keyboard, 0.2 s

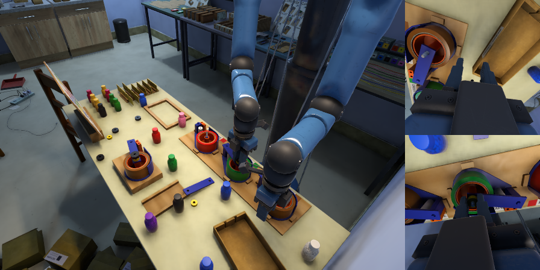R 135 621 575, 0 100 0, -62 0 78, 20. L 184 602 358, 0 100 0, -71 0 -71, 37. Base. Camera 694, 0 66 75, 100 0 0

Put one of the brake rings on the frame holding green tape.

R> f1 x20
